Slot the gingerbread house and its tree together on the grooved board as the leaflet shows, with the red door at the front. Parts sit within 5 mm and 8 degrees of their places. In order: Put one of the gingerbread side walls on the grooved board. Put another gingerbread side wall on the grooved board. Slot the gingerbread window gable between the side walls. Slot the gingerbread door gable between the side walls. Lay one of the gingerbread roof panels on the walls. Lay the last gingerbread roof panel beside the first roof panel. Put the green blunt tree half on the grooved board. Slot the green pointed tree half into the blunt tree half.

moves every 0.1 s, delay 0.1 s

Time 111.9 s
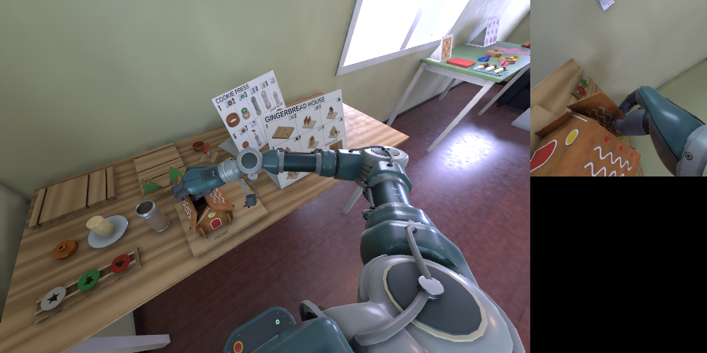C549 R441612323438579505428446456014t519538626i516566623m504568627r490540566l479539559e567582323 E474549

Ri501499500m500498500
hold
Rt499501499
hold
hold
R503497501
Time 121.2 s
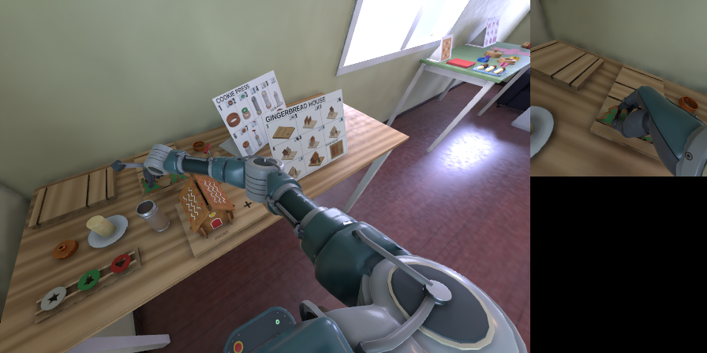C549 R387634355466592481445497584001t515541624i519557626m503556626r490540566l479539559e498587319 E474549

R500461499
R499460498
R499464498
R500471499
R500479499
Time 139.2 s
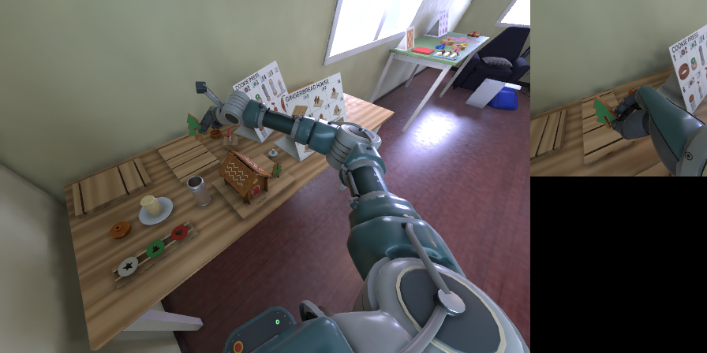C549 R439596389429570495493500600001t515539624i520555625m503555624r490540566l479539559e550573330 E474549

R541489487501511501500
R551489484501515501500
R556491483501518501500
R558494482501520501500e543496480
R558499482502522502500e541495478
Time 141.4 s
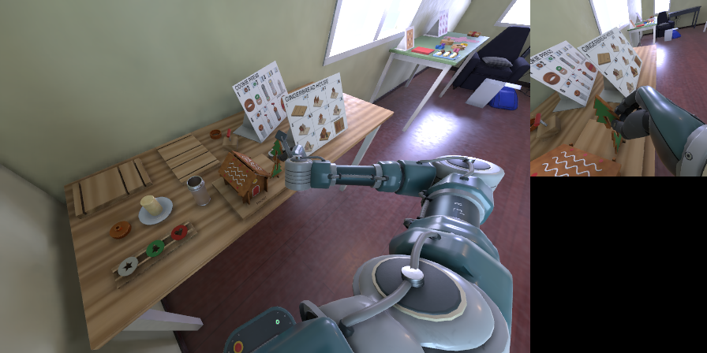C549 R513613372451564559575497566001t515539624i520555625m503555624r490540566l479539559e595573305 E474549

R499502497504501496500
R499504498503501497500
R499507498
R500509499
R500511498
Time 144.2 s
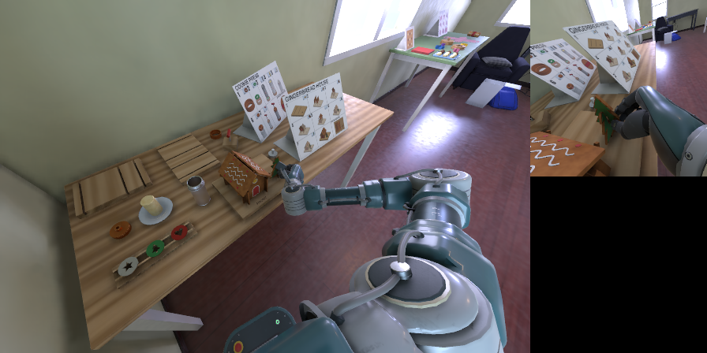C549 R513634371451557565576492564001t515539624i520555625m503555624r490540566l479539559e592583305 E474549

R499502500
R499502499
R500502499
R500501499
R500501499
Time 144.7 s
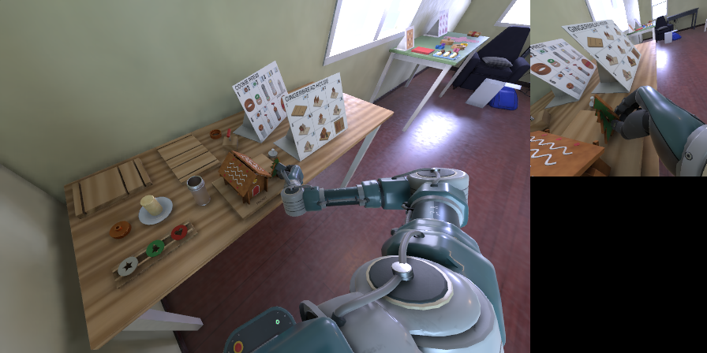C549 R513635372450557566576492564001t515539624i520555625m503554624r490540566l479539559e591583305 E474549

R500501498
R500501497
R500500497499500499500
R500500498
R499500499498500498500
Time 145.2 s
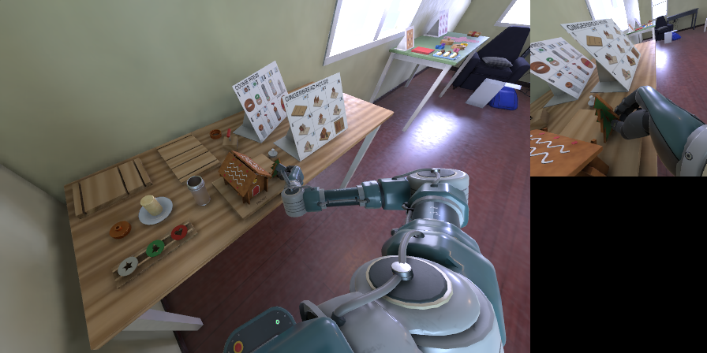C549 R513636371451558565576492564001t515539624i520555625m503554624r490540566l479539559e591583305 E474549

R499500500498500498500
R498500500
R499500500499500499500
hold
hold
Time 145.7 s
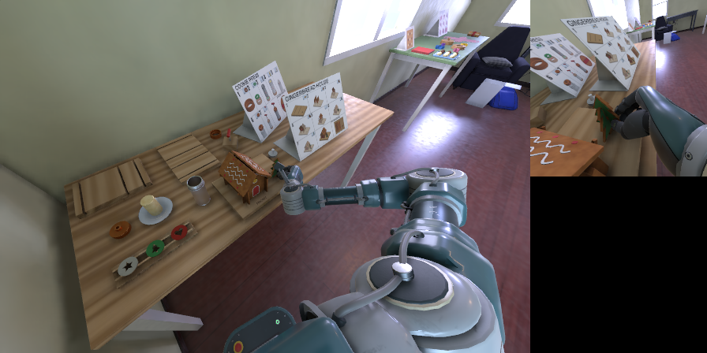C549 R513636372452561564576492564001t515539624i520555625m503554624r490540566l479539559e591583306 E474549

hold
R499501499
R499502499
R499504499499500499500
R499504499
R499503499499500499500
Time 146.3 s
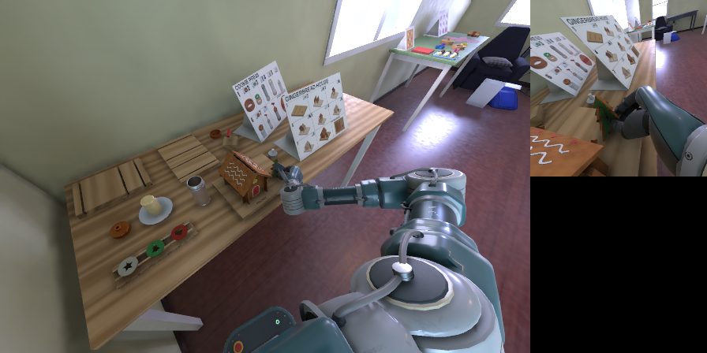C549 R513638372453561563576492564001t515539624i520555625m503554624r490540566l479539559e590583306 E474549

R499502499
hold
hold
Rt499501500i500498500m501500501
Rt499500500i500499500m500499500
Rt500499500i500501500m500501500
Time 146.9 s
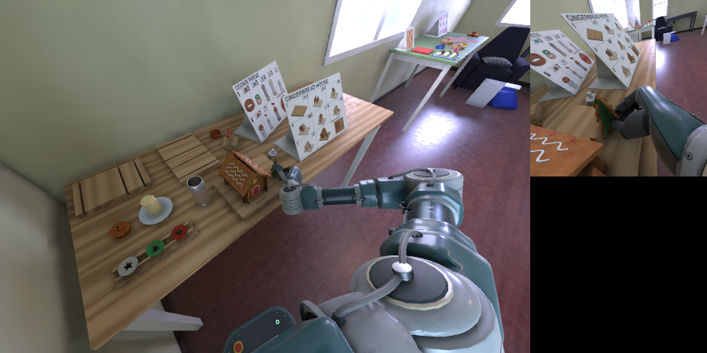C549 R513638372453562563576492565001t515539624i520556626m503555624r490540566l479539559e590584306 E474549

Rt500499499i500501499m499501499
Rt500499499i499502499m499502499
Rt500498500i499503500m499503500
Rt500491500i500509500m501509500
R500498498i502508500m502508501
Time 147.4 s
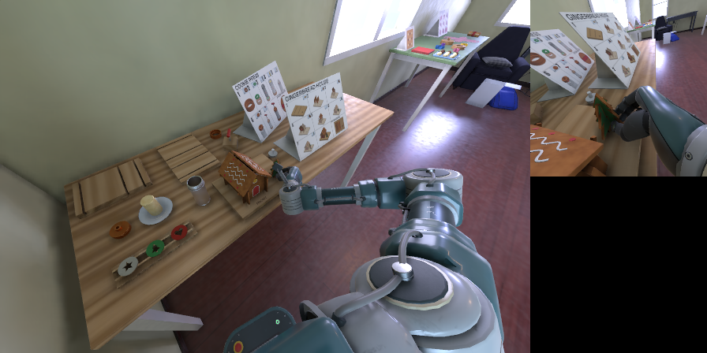C549 R513639372453562563576492565006t515536624i520558625m502557624r490540566l479539559e590584306 E474549

R506492492t500493500i503506500m503506501
R513484484i503502500
R520475475i502501500m502501500
R525470470
R525472469m501501500
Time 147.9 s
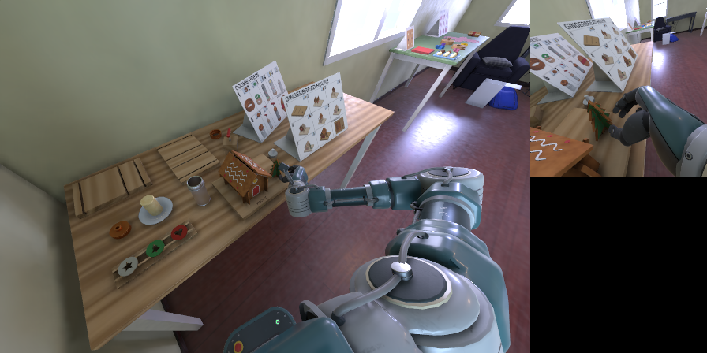C549 R518633366453562563576492564023t515528624i523566625m505565625r490540566l479539559e596578302 E474549

R522478472
R516485480
R511491487
R505495493
R502497496
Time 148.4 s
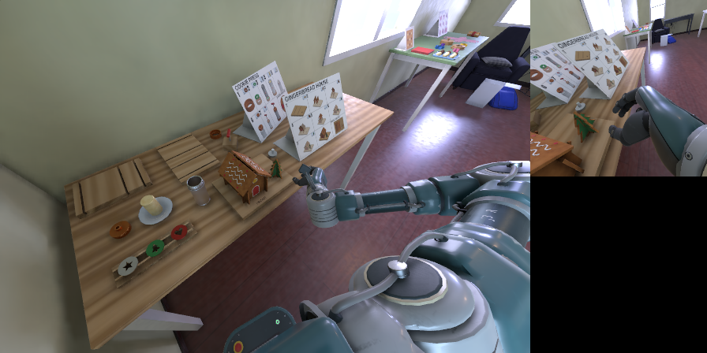C549 R529623354453562563576492565024t515527624i523566625m506566625r490540566l479539559e605565293 E474549

hold
hold
hold
hold
hold
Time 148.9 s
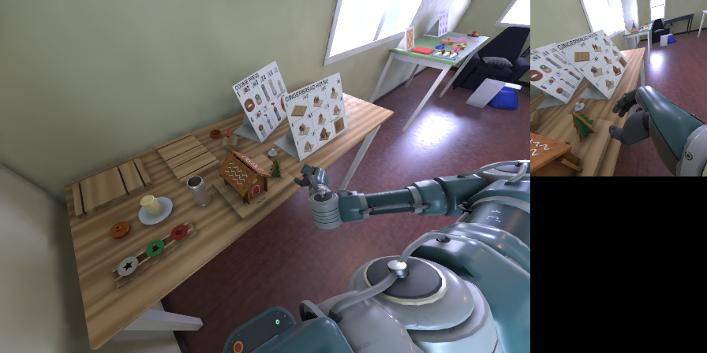C549 R529622353453562563576492565024t515527624i523566625m506566625r490540566l479539559e606564292 E474549

hold
hold
hold
hold
hold
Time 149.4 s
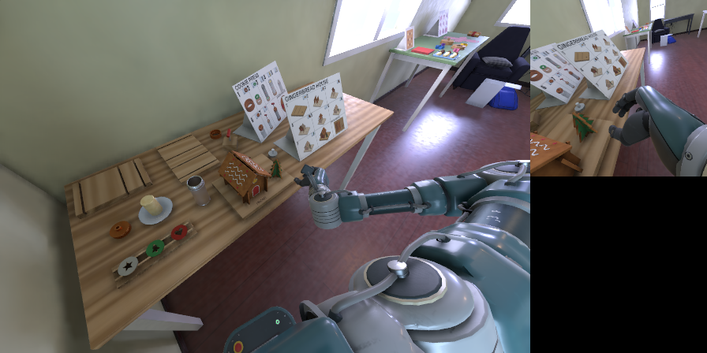C549 R529622353453562563576492565024t515527624i523566625m506566625r490540566l479539559e606564292 E474549

done
